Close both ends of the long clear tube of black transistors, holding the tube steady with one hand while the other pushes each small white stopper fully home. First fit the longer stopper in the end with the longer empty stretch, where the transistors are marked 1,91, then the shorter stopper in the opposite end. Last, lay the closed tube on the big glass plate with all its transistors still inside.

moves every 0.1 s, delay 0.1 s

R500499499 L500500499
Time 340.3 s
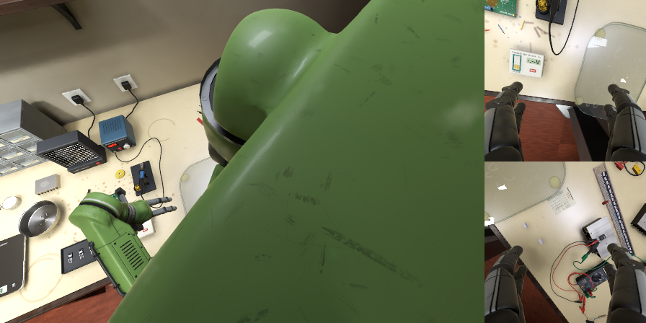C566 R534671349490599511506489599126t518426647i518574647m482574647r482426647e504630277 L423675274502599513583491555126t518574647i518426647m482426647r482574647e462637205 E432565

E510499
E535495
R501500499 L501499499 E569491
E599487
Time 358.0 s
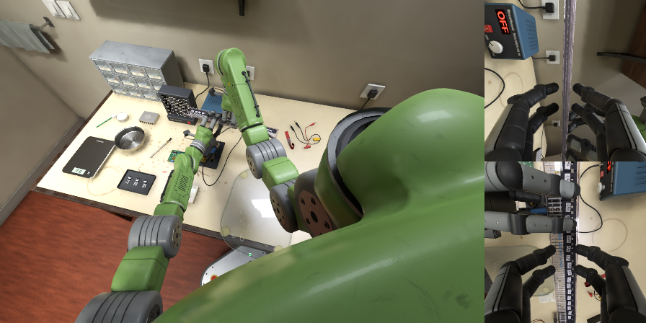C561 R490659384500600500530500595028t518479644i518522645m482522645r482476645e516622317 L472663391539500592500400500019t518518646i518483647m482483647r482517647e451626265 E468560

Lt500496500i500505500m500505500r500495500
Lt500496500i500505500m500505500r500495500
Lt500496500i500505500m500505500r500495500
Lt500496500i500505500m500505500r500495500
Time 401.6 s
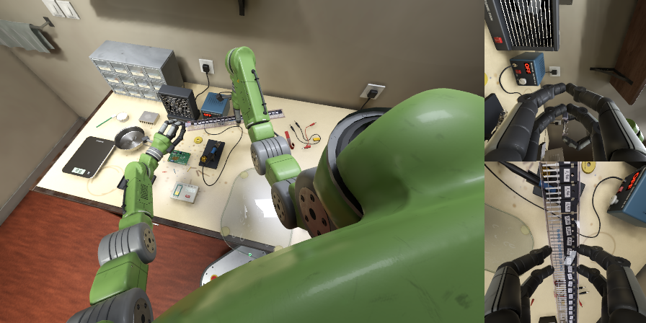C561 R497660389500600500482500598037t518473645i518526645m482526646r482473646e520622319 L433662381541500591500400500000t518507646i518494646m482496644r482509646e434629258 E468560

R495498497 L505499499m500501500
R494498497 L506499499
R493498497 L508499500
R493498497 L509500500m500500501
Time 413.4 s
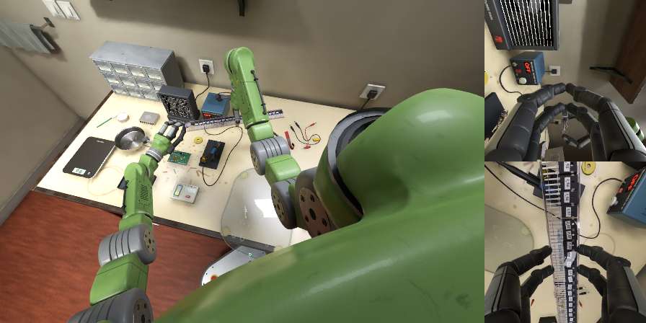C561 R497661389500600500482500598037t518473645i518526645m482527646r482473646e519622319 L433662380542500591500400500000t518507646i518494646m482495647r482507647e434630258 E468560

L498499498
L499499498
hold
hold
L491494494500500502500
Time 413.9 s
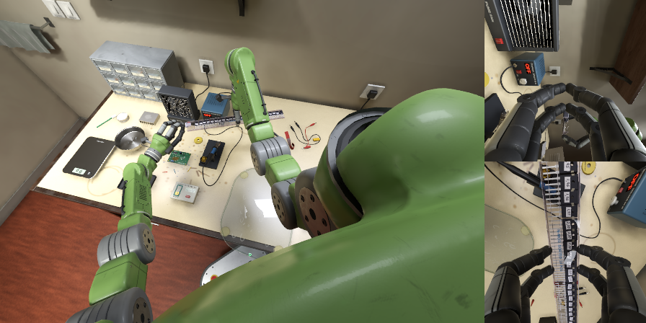C561 R497661389500600500482500598037t518473645i518526645m482527646r482473646e520622319 L432662380542500591500400500000t518507646i518494646m482495647r482507647e434630258 E468560

L484490489501501505500m500505498r500495498
L488490487502503514500t500504500i500497500m500498499r500501499
L498494487503506523500t500516501i500485501m500486500r500513500
L504495488503507528500t500523500i500477501m500478500r500520500
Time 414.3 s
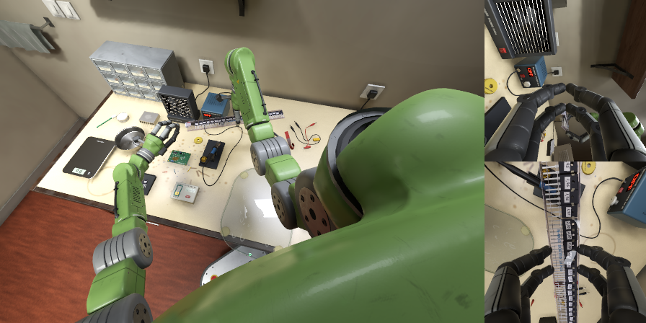C561 R497661389500600500482500598037t518473645i518526645m482527646r482473646e520622319 L428659376544505590514401498000t518509646i518492646m482494646r482508646e433630255 E468560

Ri501451470m501451470r501550469 L506497488503507528500m500479500r500519500
L507497488504507528500i500488500m500487500r500512500
L507497488504507528500t500502500
L507496488504507528500
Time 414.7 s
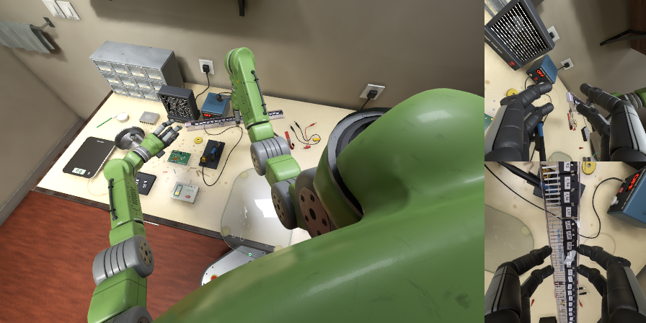C561 R497661389500600500482500598037t518473645i518526645m482527646r482473646e520622319 L431659372548520586552415491043t518530646i518471647m482473646r482527646e434630251 E468560

L507496488503507528500i500500499
Ri501451470m501451470r501550469 L507497488503507528500t500499500
Ri501451470m501451470r501550469 L507497489504506528500i500501500
Ri501451470m501451470r501550469 L508497489504507528500t500499500i500501500
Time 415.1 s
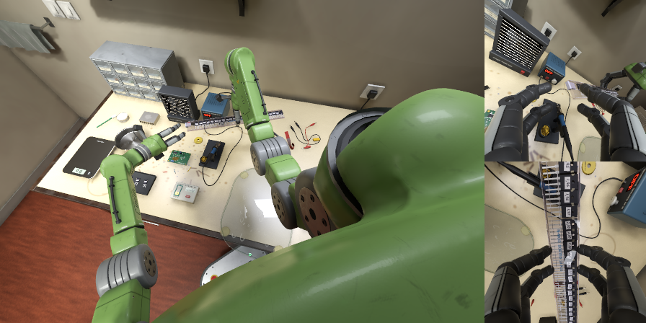C561 R497661389500600500482500598037t518473645i518526645m482527646r482473646e520622319 L433658367544536582580443481042t518529646i518471646m482472646r482528646e438630246 E468560

Ri501451470m501451470r501550469 L507496488503507528500
Ri501451470m501451470r501550469 L507496488503507528500
Ri501451470m501451470r501550469 L507497489503506527500
Ri501451470m501451470r501550469 L506498491503505522500
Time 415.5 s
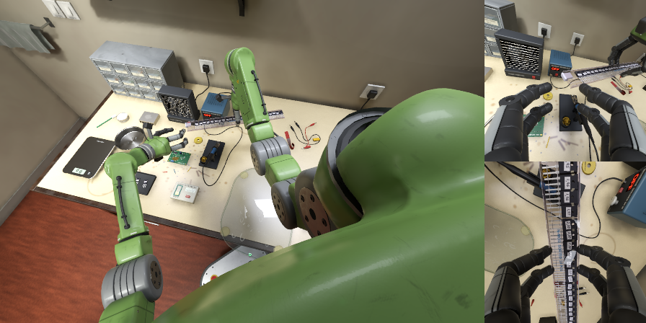C561 R497661389500600500482500598037t518473645i518526645m482527646r482473646e519622319 L436657363535548580594480471041t518528646i518472647m482472646r482528646e442630241 E468560

Ri501451470m501451470r501550469 L504498492502504516500
Ri501451470m501451470r501550469 L503499495501502509500
Ri501451470m501451470r501550469
Ri502451470m502451470r502550469
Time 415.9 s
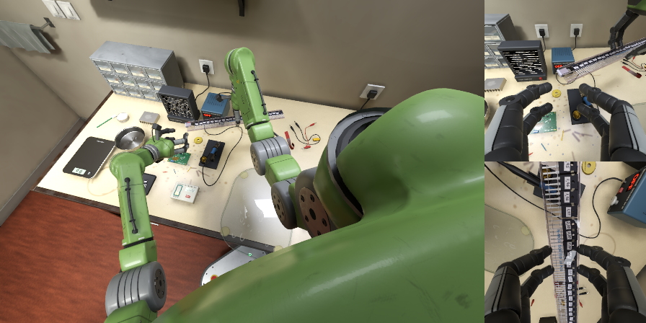C561 R497661389500600500482500598037t518473645i518526645m482527646r482473646e519622319 L438657361528553580594501467041t518528646i518472647m482472646r482528646e445631238 E468560

Ri502451470m502451470r502550469
Ri502451470m502451470r502550469 L500499498500501500500
Ri502451470m502451470r502550469 L502497491501505500500
Ri502451470m502451470r502550469 L504495484501510499500
Ri502451470m502451470r502550469 L507494474501515498500
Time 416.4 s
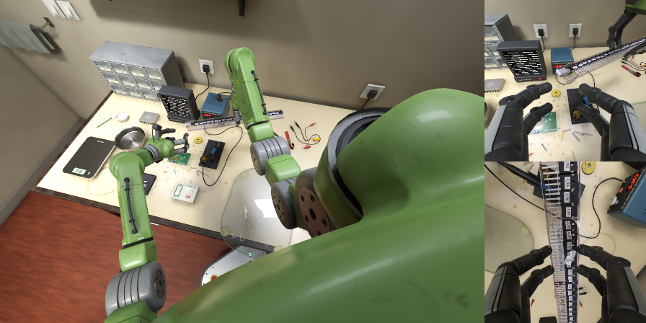C561 R497661389500600500482500598037t518473645i518526645m482527646r482473646e519622319 L438657360530553579593501464041t518528646i518472647m482472646r482528646e445631237 E468560

Ri502451470m502451470r502550469 L512495467502520498500
Ri502451470m502451470r502550469 L524502463502523499500
Ri502451470m502451470r502550469 L537510463501523499500
Ri502451470m502451470r502550469 L548517466500520499500
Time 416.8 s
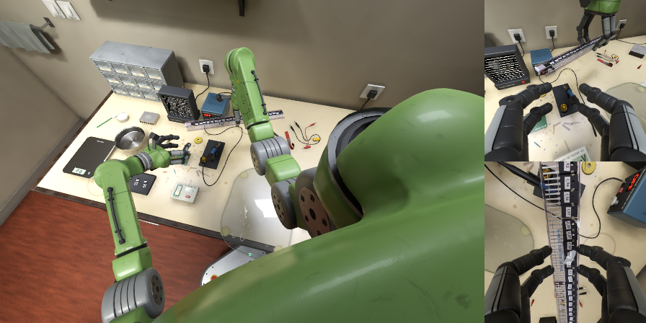C561 R497661389500600500482500598037t518473645i518526645m482527646r482473646e520622319 L444656348550551570581500442041t518528646i518472647m482472646r482528646e444632233 E468560

Ri502451470m502451470r502550469 L553522469500518499500
Ri502451470m502451470r502550469 L555524471500517499500
Ri502451470m502451470r502550469 L555525472500516499500
Ri502451470m502451470r502550469 L555525471500516500500
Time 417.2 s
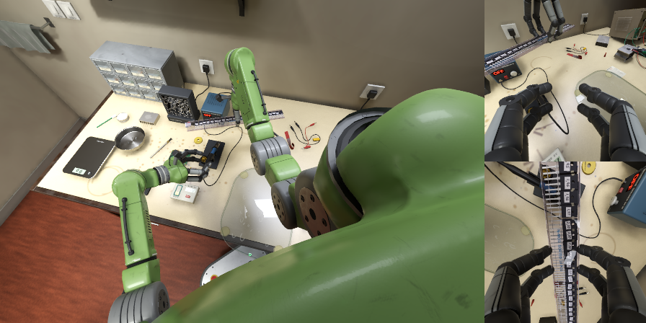C561 R497661389500600500482500598037t518473645i518526645m482527646r482473646e519622319 L466664335567550555564500423041t518528646i518472647m482472646r482528646e448634227 E468560

Ri502451470m502451470r502550469 L555525471500516500500
R500498499500496500500i502451470m502451470r502550469 L555525471500516499500
R500498499500491500500i502451470m502451470r502550469 L555524472500516499500
R500498499501486500500i502451470m502451470r502550469 L555524472500516500500
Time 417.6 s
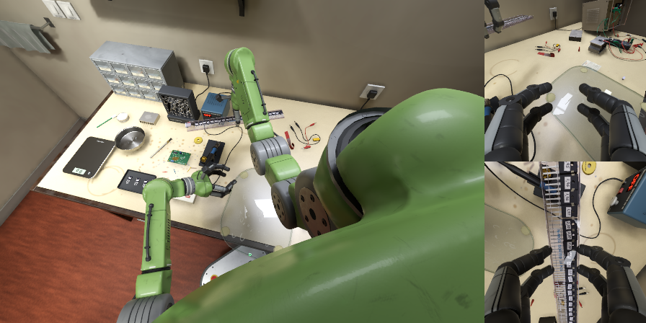C561 R497661389500600500480500598037t518473645i518526645m482527646r482473646e519622319 L489675324577550539545500411041t518528646i518472647m482472646r482528646e451636223 E468560

R500499498500483500500i502451470m502451470r502550469 L555524472500516500500
R500499498500479500500i502451470m502451470r502550469 L556522471499517501500
R500498499500475500500i502451470m502451470r502550469 L556519470499518501500
R500498499500474500500i502451470m502451470r502550469 L557516469500519502500
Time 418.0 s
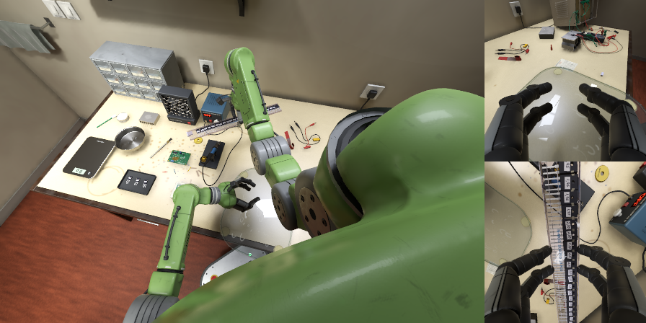C561 R497661389500600500457500590037t518473645i518526645m482527646r482473646e519621319 L512684312584551520523500403041t518528646i518472647m482472646r482528646e453638224 E468560

R500498499500473500500i502451470m502451470r502550469 L557513468500520503500
R499499498500473500500i502451470m502451470r502550469 L558511468500521504500
R500498498500473500500i502451470m502451470r502550469 L558510469500520504500
R500498498500473500500i502451470m502451470r502550470 L558510472500516503500
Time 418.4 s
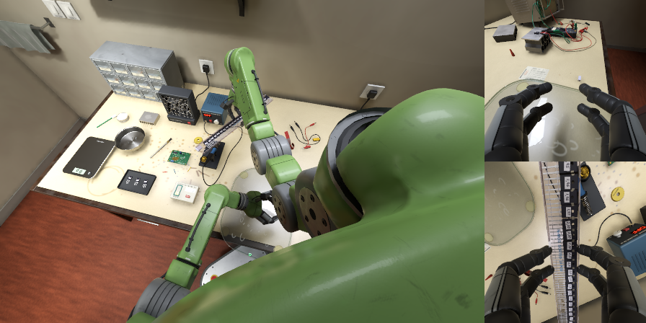C561 R497661389500600500426500567037t518473645i518526645m482527646r482473646e519620318 L536691299584554496495500400041t518528646i518472647m482472646r482528646e458638231 E468560

R500498499500473500500i502451470m502451470r502550470e500492499 L555511475500512502500e515499513
R499499498500473500500i502451470m502451470r502550469 L545509482500507501500e522499515
R499498498500474500500i502451470m502451470r502550469 L533507489e518497511
R499497498500474500500i502451470m502451470r502550469 L518503495e510497506
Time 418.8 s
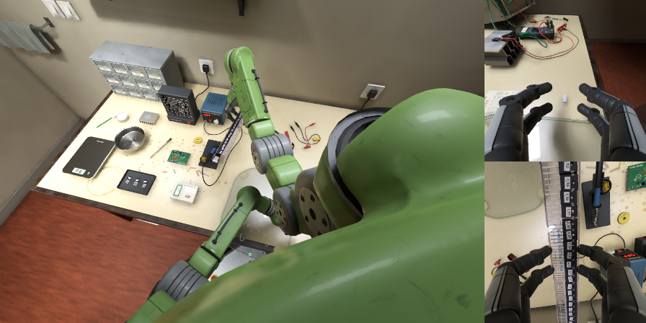C561 R496661389500600500406500534037t518473645i518526645m482527646r482473646e519617317 L558695289580557481477500403041t518528646i518472647m482472646r482528646e467638238 E468560

R500499498500473500500i502451470m503451470r503550470e500498501 Le503498501
R499498498500473500500i503451470m503451470r503550470
R500499499500473500500i503451470m503451470r503550470
R500498499500473500500i503451470m503451470r503550469 L500499499
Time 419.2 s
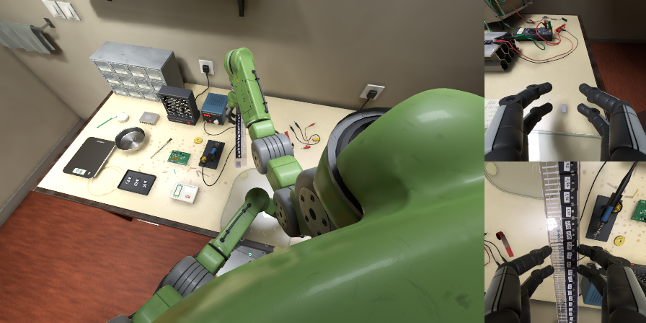C561 R496661389500600500400500495037t518473645i518526645m482527646r482473646e519617317 L562697288580557481477500403041t518528646i518472647m482472646r482528646e470637240 E468560

R500499498500473500500i503451470m503451470r503550469
R500498498500473500500i503451470m503451470r503550470
R500498498500473500500i503451470m503451470r503550470
R500497499500474500500i503451470m503451470r503550470
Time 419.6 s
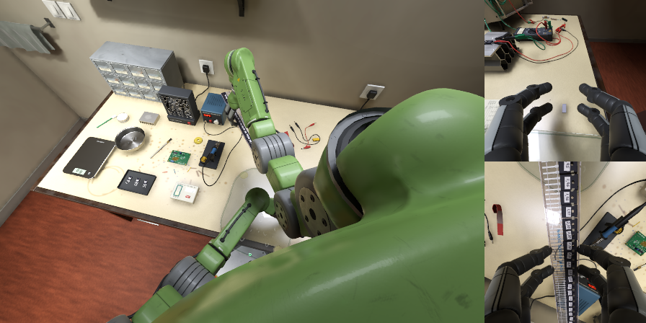C561 R496661389500600500410500457037t518473645i518526645m482527646r482473646e520615317 L562696288580557481477500403041t518528646i518472647m482472646r482528646e470637240 E468560

R499499499500473500500i503451470m503451470r503550470
R499498499500473500500i503451470m503451470r503550470
R500499498500473500500i503451470m503451470r503550470
R500498498501473500500i503451470m503451470r503550470
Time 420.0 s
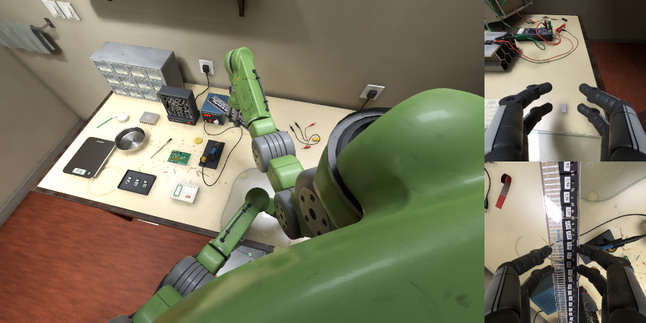C561 R496661389500600500437500423037t518473645i518526645m482527646r482473646e520613317 L562696288580557481477500403041t518528646i518472647m482472646r482528646e470637240 E468560

R500498498501473500500i503451470m503451470r503550470
R499498498500473499500i503451470m503451470r503550470
R500498498500474499500i503451470m503451470r503550470
R500498499500474500500i503451470m503451470r503550470
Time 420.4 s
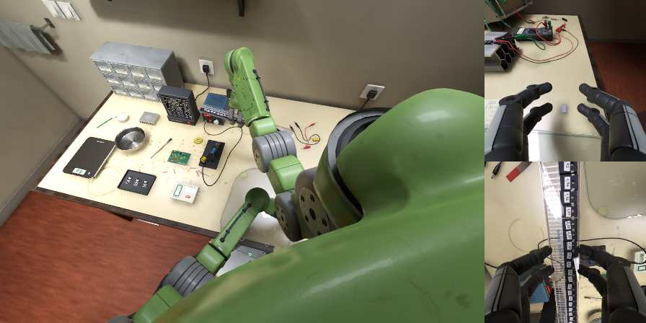C561 R496661389500600500467500406037t518473645i518526645m482527646r482473646e520612316 L562696288580557481477500403041t518528646i518472647m482472646r482528646e470637240 E468560

R500499499500475500500i503451470m503451470r503550470
R500499499500477500500i503451470m503451470r503550470
R499498498500481500500i503451470m503451470r503550470e500492500 Le500501501
R500498498500486500500i503451470m503451470r503550470
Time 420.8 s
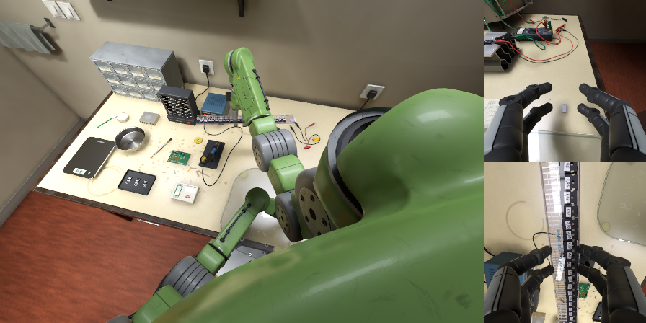C561 R496661389500600500502500400037t518473645i518526645m482527646r482473646e520610316 L562696288580557481477500403041t518528646i518472647m482472646r482528646e470637240 E468560

R500498498500490500500i503451470m503451470r503550470
Ri503451470m503451470r503550470
R499498499500498500500i503451470m503451470r503550470
Ri503451470m503451470r503550470
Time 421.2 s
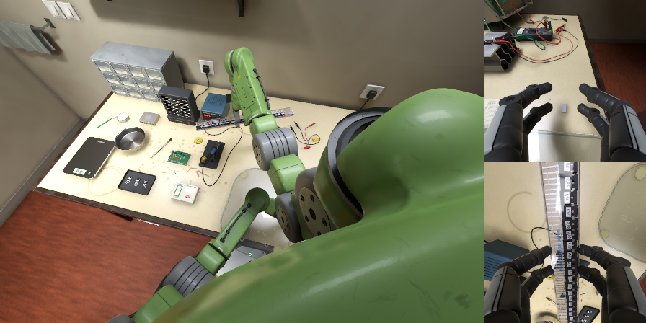C561 R496661389500600500518500402037t518473645i518526645m482527646r482473646e520609316 L562697288580557481477500403041t518528646i518472647m482472646r482528646e470638240 E468560

Ri503451470m503451470r503550470
Ri503451470m503451470r503550470
Ri503451470m503451470r503550470
Ri503451470m503451470r503550470
Ri503451470m503451470r503550470 L500500499
Ri503451470m503451470r503550470
Ri503451470m504451470r503550470
Ri503451470m504451470r504550470
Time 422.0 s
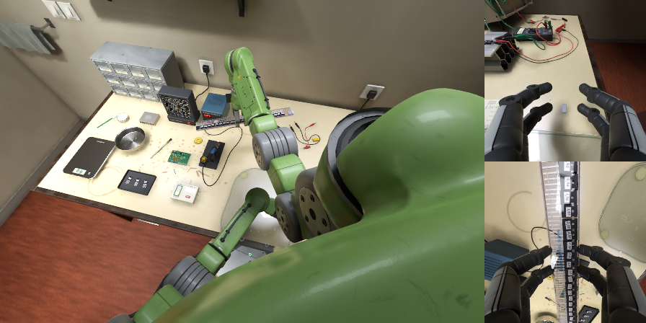C561 R496661389500600500518500402037t518473645i518526645m482527646r482473646e520609316 L562697288580557481477500403041t518528646i518472647m482472646r482528646e470638240 E468560

Ri504451470m504451470r504550470
Ri504451470m504451470r504550470 L501504498t500495500i500505500m500505500r500495500
Ri504451470m504451470r504550470 L504512497t500490500m500510500r500490500
Ri504451470m504451470r504550470 L506518497500499500500t500496500i500505500m500505500r500495500
Ri504451470m504451470r504550470 L506518497t500496500i500505500m500505500r500495500
Ri504451470m504451470r504550470 L505516497t500498500i500505500m500503500r500497500
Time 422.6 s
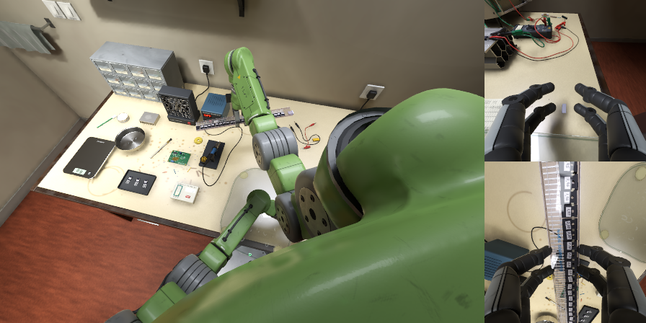C561 R496661389500600500518500402037t518473645i518526645m482527646r482473646e520609316 L564701288580557481477499403029t518521646i518476646m482478647r482522647e472638241 E468560

Ri504451470m504451470r504550470 L504512498i500504499m500505499r500495499
Ri504451470m504451470r504550470 L503510498t500487496i500519493m500520493r500480493
Ri504451470m504451470r504550470 L502510498t500498499i500504499m500504499r500496499
Rt500537482i504451470m504451470r504550470 L502508498t500490497i500515495m500514495r500486495
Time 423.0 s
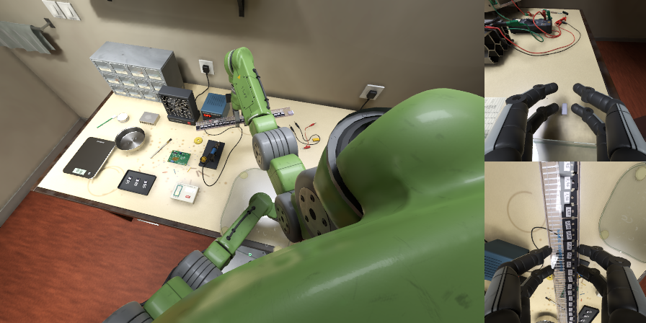C561 R496661389500600500518500402037t518473645i518526645m482527646r482473646e520609316 L566707287580557481478499403017t518517646i518484645m482485645r482515645e474638243 E468560

Ri504451470m504451470r504550470 Lt500506503i500492504m500490504r500510504
Ri504451470m504451470r504550470 Lt500505502i500492503m500489504r500511504
Ri504451470m504451470r504550470 L499502498m500487504r500513504
Ri504451470m504451470r504550470 Lm500494501r500505501
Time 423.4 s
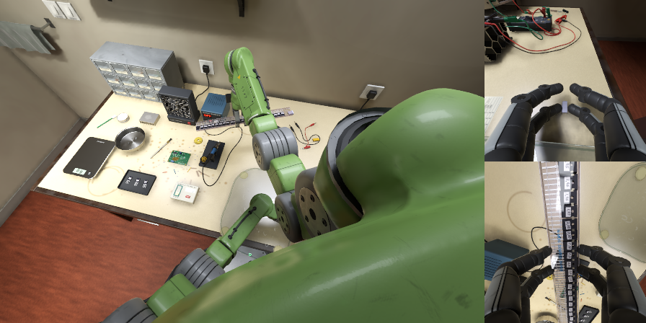C561 R496661389500600500518500402037t517473645i518526645m482527646r482473646e520609316 L566709287580557481478499403013t518516646i518486645m482485646r482515646e475638244 E468560

Ri504451470m504451470r504550470 Lm500499500r500500499
Ri504451470m504451470r504550470 Lm500502499r500498499
Ri504451470m504451470r504550470
Ri504451470m504451470r504550470
Ri504451470m504451470r504550470
Ri504451470m504451470r504550470
Ri504451470m504451470r504550470 L502500498
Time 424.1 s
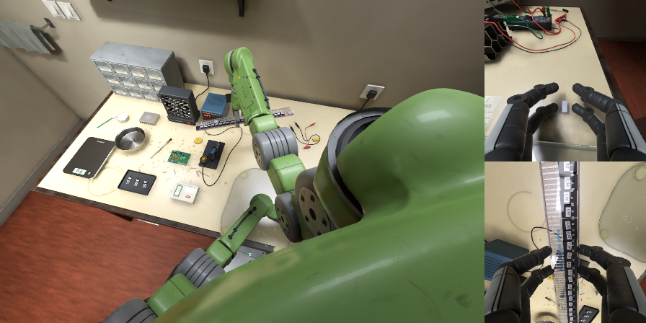C561 R496661389500600500518500402037t517473645i518526645m482527646r482473646e520609316 L566709287580557481478500403020t518518646i518482646m482481646r482519646e475638244 E468560

Ri504451470m504451470r504550470 Lt500496500i500504500m500504500r500495500
Ri504451470m504451470r504550470
Ri504451470m504451470r504550470 L500499499t500496500i500505500m500504500
Ri504451470m504451470r504550470 Lt500496500i500505500m500504500r500495500
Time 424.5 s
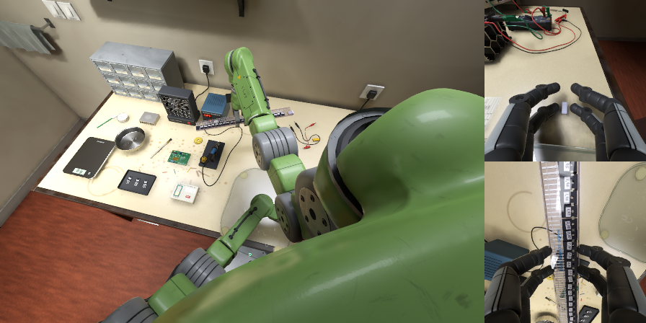C561 R496661389500600500518500402037t517473645i518526645m482527646r482473646e520609316 L567710287580557481478500403014t518515646i518485646m482484646r482515646e475638245 E468560

Ri504451470m504451470r504550470 Lt500496500i500505500m500504500r500495500
Ri504451470m504451470r504550470 Lt500496500i500505500m500504500r500495500
Ri504451470m504451470r504550470 Lt500496500i500505500m500504500r500495500
Ri504451470m504451470r504550470 Lt500496500i500505500m500502500r500498500
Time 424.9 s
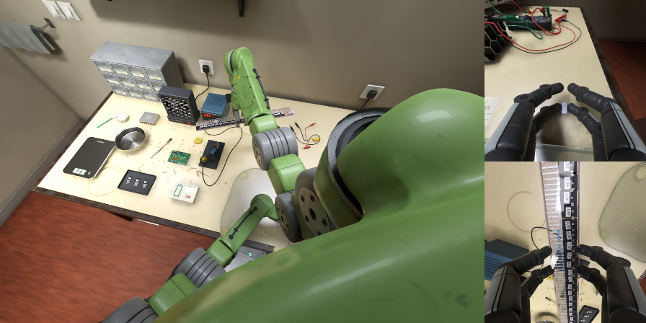C561 R496661389500600500518500402037t517473645i518526645m482527646r482473646e520609316 L567710287580557481478500403004t518510646i518490647m482488647r482511647e475638245 E468560

Ri504451470m504451470r504550470 Lt500496500i500505500m500499500r500500499
Ri504451470m504451470r504550470 Li500502500m500502499r500498499
Ri504451470m504451470r504550470 L499494499t500492496i500512494m500514494r500485494
Ri504451470m504451470r504550470 L497483501t500480488i500530481m500532482r500468482
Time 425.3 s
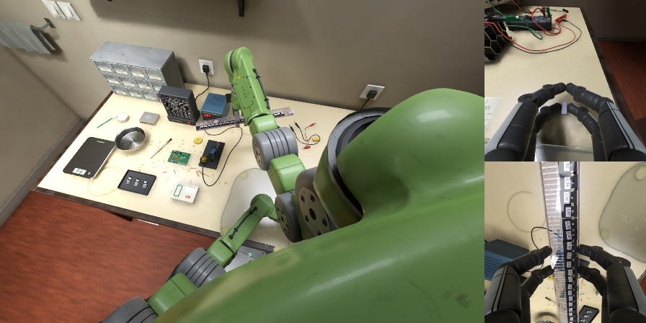C561 R496661389500600500518500402037t517473645i518526645m482527646r482473646e520609316 L567709287580557481478499403000t518507647i518493647m482488647r482510647e475638245 E468560

Ri504451470m504451470r504550470 L490472505500497499500t500483490i500526484m500528485r500472485
Ri504451470m504451470r504550470 L477466510498492497500t500491495i500516492m500518492r500482492
Ri504451470m504451470r504550470 L465470514495486495500t500499499i500505497m500508497r500493497
Ri504451470m504451470r504550470 L459480516493482494500t500501500i500501499m500505499r500495499
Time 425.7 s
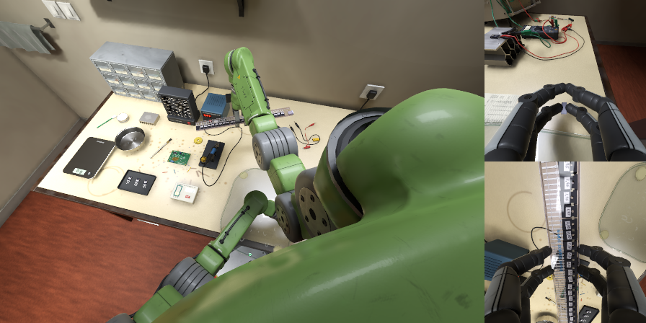C561 R496661389500600500518500402037t517473645i518526645m482527646r482473646e520609316 L561698291583555487485498401000t518506646i518495646m482489646r482508646e469638239 E468560

Ri504451470m504451470r504550470 L457488516492480493500t500501499m500505498r500495498
Ri504451470m504451470r504550470 L456491517492479492500i500501499
Ri504451470m504451470r504550470 L456492517492478492500
Ri504451470m504451470r504550470 L456492517493478492500t500494498i500508496m500513495r500487495
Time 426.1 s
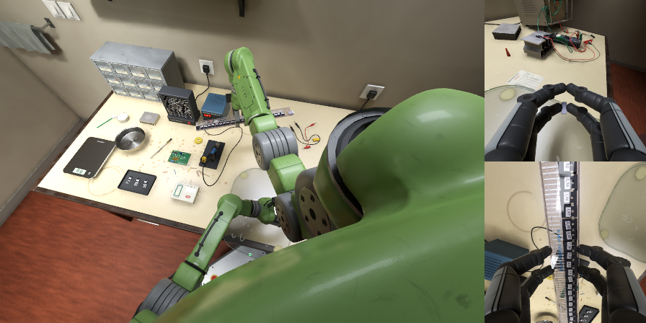C561 R496661389500600500518500402037t517473645i518526645m482527646r482473646e520609316 L543692299589546506513487402000t518508645i518494646m482488647r482509647e459641229 E468560

Ri504451470m504451470r504550470 L456492516493479492500t500480489i500528482m500533481r500468480
Ri504451470m504451470r504550470 L456492516493479492500t500473483i500536472m500541471r500459470
Ri504451470m504451470r504550470 L456491518492478493500t500481488i500528481m500533479r500467478
Ri504451470m504451470r504550470 L457488520492478493500t500488493i500519489m500525487r500475486
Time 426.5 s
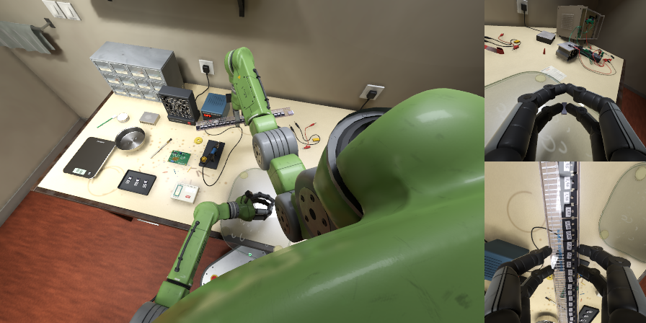C561 R496661389500600500518500402037t517473645i518526645m482527646r482473646e520609316 L525689306588538528540474412000t518506644i518496644m482490646r482508646e453642218 E468560

Ri504451470m504451470r504550470 L457484522492478492500t500495497i500509495m500515493r500484493
Ri504451470m504451470r504550470 L456479525493478492500t500503500i500499500m500506498r500494498
Ri504451470m504451470r504550470 L455475528493478493500t500503500i500497500m500505498r500495498
Ri504451470m504451470r504550470 L455473529493478493500i500498501
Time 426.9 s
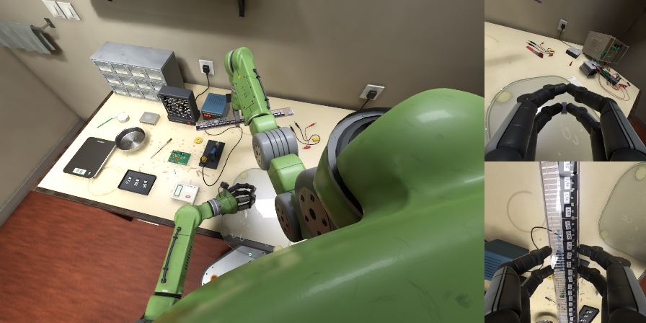C561 R496661389500600500518500402037t517473645i518526645m482527646r482473646e520609316 L506681317580533550560460431000t518508645i518495645m482489647r482509647e452640211 E468560

Ri504451470m504451470r504550470 L455472529492478493500t500496498i500505497m500513495r500487494
Ri504451470m505451470r504550470 L455472530492478493500t500481489i500526483m500533481r500467480
Ri504451470m505451470r505550470 L456472530493478493500t500470478i500540465m500547462r500454461
Ri504451470m505451470r505550470 L456471530493478493500t500474482i500536471m500544466r500456465
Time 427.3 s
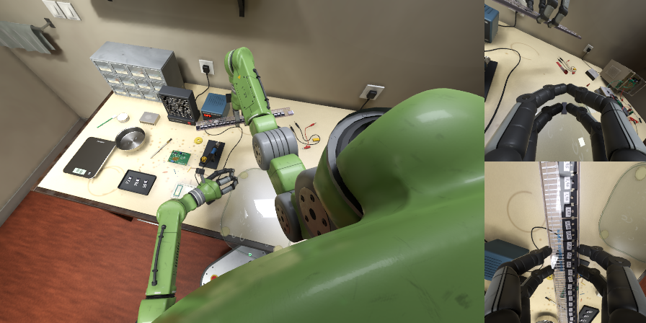C561 R496661389500600500518500402037t517473645i518526645m482527646r482473646e520609316 L487670330565533569573447457000t518506643i518496643m482490646r482508646e453637210 E468560

Ri504451470m505451470r505550470 L455471531492478493500t500481488i500528480m500537475r500463474
Ri504451470m505451470r505550470 L455471531492478493500t500488492i500520487m500529483r500471482
Ri504451470m505451470r505550470 L456471531493478493500t500494497i500511494m500521490r500479489
Ri504451470m505451470r505550470 L456471531493478493500t500501500i500501499m500512495r500488495
